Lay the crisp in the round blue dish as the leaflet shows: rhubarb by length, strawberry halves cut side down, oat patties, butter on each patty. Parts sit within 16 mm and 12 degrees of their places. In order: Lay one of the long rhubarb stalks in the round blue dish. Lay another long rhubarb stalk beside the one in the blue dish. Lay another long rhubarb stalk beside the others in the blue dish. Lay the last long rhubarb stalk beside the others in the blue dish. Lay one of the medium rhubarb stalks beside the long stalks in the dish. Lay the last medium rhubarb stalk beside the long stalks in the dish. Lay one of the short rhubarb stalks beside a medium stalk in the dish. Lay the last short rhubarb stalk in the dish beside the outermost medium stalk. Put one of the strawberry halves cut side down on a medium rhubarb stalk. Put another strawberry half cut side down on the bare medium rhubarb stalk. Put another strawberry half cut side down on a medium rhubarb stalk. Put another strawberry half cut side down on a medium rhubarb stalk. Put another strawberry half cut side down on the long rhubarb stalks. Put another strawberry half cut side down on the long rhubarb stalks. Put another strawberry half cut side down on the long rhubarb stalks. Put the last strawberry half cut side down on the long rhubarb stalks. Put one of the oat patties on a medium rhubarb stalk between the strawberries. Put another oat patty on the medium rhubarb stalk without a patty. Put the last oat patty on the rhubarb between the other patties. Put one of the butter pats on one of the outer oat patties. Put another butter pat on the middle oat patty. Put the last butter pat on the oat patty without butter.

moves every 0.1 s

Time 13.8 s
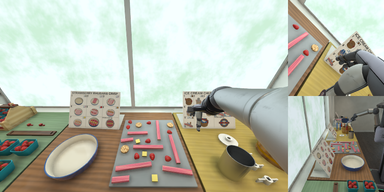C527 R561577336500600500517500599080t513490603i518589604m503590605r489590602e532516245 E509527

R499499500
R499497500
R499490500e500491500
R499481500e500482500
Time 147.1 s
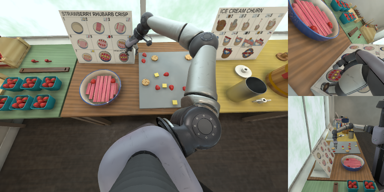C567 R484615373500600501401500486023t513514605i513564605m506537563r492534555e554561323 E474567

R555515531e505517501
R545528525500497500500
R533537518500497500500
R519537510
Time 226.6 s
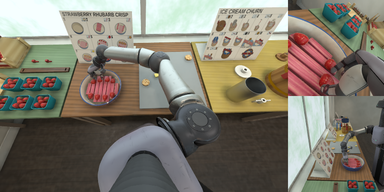C567 R425631337500598482400500499024t512510604i512556606m506537557r492535551e518581323 E474567

R532477497502500500500t500501500m500501503r500499504
R551483497504500500500t500505500m500500504e556491508
R563487496504499500500t500506500r500500502
R569493496504499500500
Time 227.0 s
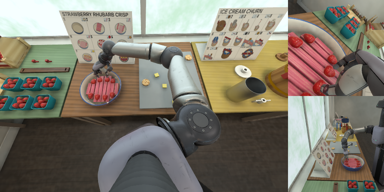C567 R439625337500599485400499499026t512512604i512565605m506537562r492534555e533577326 E474567

R571495495504499500500i500499500
R572498495504500499500e570494487
R573499495504500499500e568496481
R573500496504500499500e567497475
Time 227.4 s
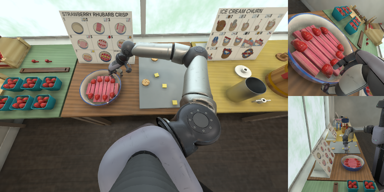C567 R462624336500600490400499498024t512514604i512564605m506537562r492534555e556575322 E474567

R572500496505499500500
R572502496505499500500
R571505495504499499500
R568509496504500499500
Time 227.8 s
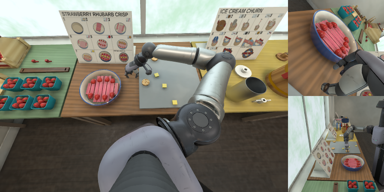C567 R482624335499600495400499498024t512514604i512564605m506537562r492534555e577573311 E474567

R561513496503500499500
R546515497503500500500
R529516498
R514512499
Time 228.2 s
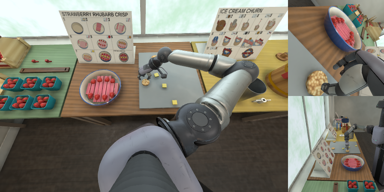C567 R502629334499600500400499498024t512514604i512564605m506537562r492534555e588571301 E474567

hold
hold
R500500500
hold
hold
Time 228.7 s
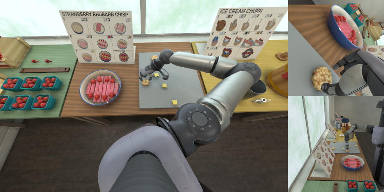C567 R504631334500600500400500498024t512514604i512564605m506537562r492534555e589571300 E474567

R499504499501500499500t500492500i500508500
R499509499t500486500i500515500
R499513499
R500515499
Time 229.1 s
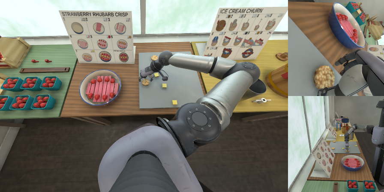C567 R504634334500600500400500498043t512502604i512578606m506537562r492534555e588572300 E474567

R500515499
R500513499
hold
R499504500
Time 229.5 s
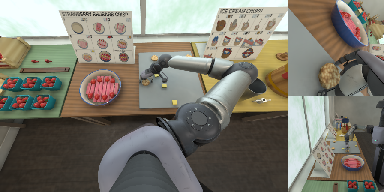C567 R504638334500600500400500498045t513500604i512579605m506537562r492534555e588573301 E474567

hold
hold
hold
Rt500505500i501497500
Rt500506500i500496500
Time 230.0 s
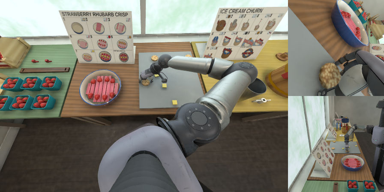C567 R504638334500600500400500498042t512502604i513577606m506537562r492534555e588573301 E474567

Ri500496500
Rt500505500i500496500
Rt500504500i500496500
Rt500504500i500496500
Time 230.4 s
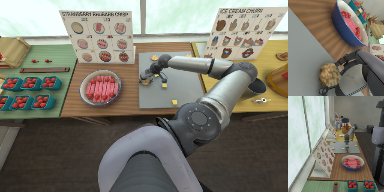C567 R504638334500600500400500498034t512508604i512573605m506537562r492534555e588573301 E474567

Rt500504500i500496500
Rt500504500i500496500
Rt501500500i501500500
Rt501504500i501495500
Rt501509499i501491499m500500497r500500498
Rt500512499i500488499
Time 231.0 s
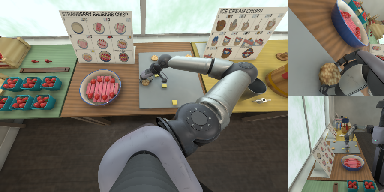C567 R504638334500600500400500498030t513511604i513570605m506537561r492534555e588573301 E474567

R500499499r500500497
R500496499t500513499i501488499m500500497
R499491500r500500498
R499485500m500500497r500500498
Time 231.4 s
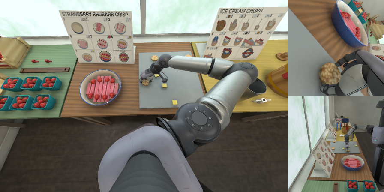C567 R504637334500600500400500498028t513512605i513569605m506537557r492534552e588572301 E474567

R497479499i501488499m500500497r500500498
R486473497
R471471494m500500498r500501498
R453474490e476502525
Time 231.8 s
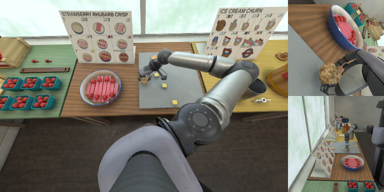C567 R500629333500600500400500498028t513512605i513569605m506537554r492534550e587571302 E474567

R439480488e464506534
R431487486m500501499r500501498e453507539
R427492485e446507539
R427495485e441507536
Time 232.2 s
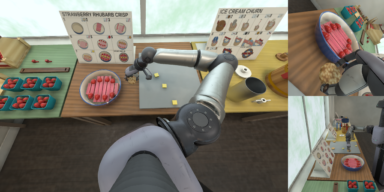C567 R480625329501600500400501498028t513512605i513569605m506538553r492535547e574573314 E474567

R427497484e437505532
R430499485e437505526
R435499486e438503520
R448499489501500500500e450503513
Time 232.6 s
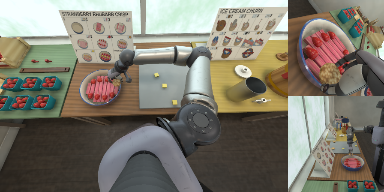C567 R457624325501600500400501498028t513512605i513569605m506538553r492536547e554575323 E474567

R462499491e463502508
R478499494
hold
hold
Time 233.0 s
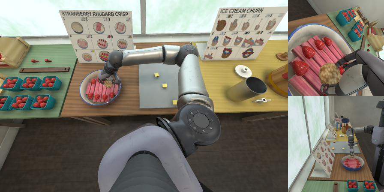C567 R448623323501600501400501498028t513512605i513569605m506538553r492536547e544575325 E474567

hold
hold
R500513499500499501500
R500525500500499502500
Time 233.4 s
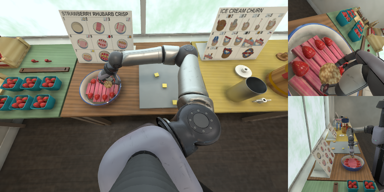C567 R447625323500600501400500497028t513512605i513569605m506538553r492536547e544575325 E474567

R501531500
R501527500500500502500
R500520499e502513497
R500513499e500509498
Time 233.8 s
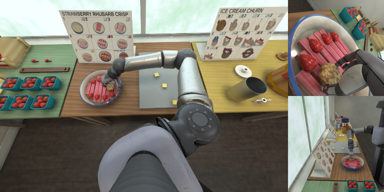C567 R448634323499600500400499497028t513512605i513569605m506538553r492536547e545580324 E474567

hold
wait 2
Rt501509499i501491499
R499498499t500503500i500497500
R499495499t500499500i500501500
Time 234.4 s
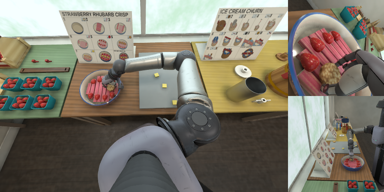C567 R448635323499600501400499497029t513512605i513569605m506538553r492536547e545581324 E474567

R499490499t500498500i500502500
R500484499t500497500i500503500
R502479501t500496500i500504500
R511477509500501500500t500494500i500504500m500499504r500499504
